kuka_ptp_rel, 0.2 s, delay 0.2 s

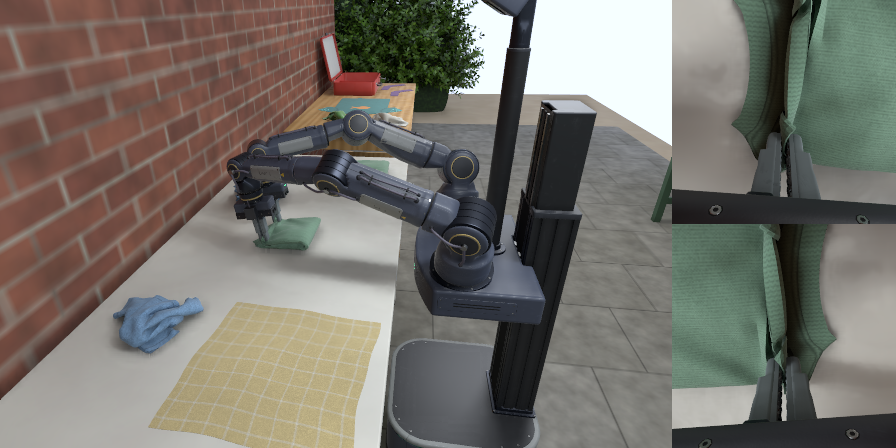R joints -9 71 13 35 -29 90 -69, 629 -81 832, -17 0 -99, 99 0 -17, 4. L joints -13 75 13 29 -29 93 -67, 630 44 830, -17 0 -99, -99 0 17, 5. Torso joints 430. Base. Camera 196 1135 1457, 17 -87 -46, -98 -18 -3

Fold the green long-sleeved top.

R: PTP_REL {A1 -0.15, A2 0.31, A3 0.03, A4 -1.03, A5 -0.22, A6 -0.33, A7 -0.75}
R: GRIP(31.9)
L: PTP_REL {A1 -0.12, A2 -0.26, A3 -0.19, A4 0.09, A5 -0.32, A6 -1.22, A7 0.01}
L: GRIP(31.7)
